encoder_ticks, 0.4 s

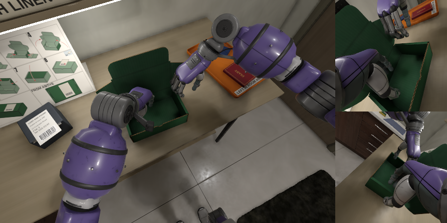R joints 68 31 -48 71 88 -84 -62, 513 -121 1017, 0 0 -100, 0 100 0, 36, tips 15 21 124, 21 72 125, 4 72 125, -12 73 121. L joints 54 24 -44 94 45 -73 -1, 517 43 992, 4 3 -100, -71 70 -1, 51, tips 15 -13 124, 21 -80 125, 4 -79 125, -13 -80 121. Torso joints 528. Base. Camera 235 90 1500, 43 -20 -88, -45 -89 -1
2824,2396,1499,2858,3055,1095,1344,36,15,21,124,21,72,125,4,72,125,-12,73,121,2664,2320,1548,3117,2558,1222,2036,51,15,-13,124,21,-80,125,4,-79,125,-13,-80,121,528,0,0,2048

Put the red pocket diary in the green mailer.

2823,2393,1499,2853,3055,1095,1342,35,15,21,124,21,71,125,4,72,126,-12,73,122,2676,2322,1553,3133,2568,1196,2046,51,15,-14,125,21,-80,125,4,-79,125,-12,-80,121,528,0,0,2048
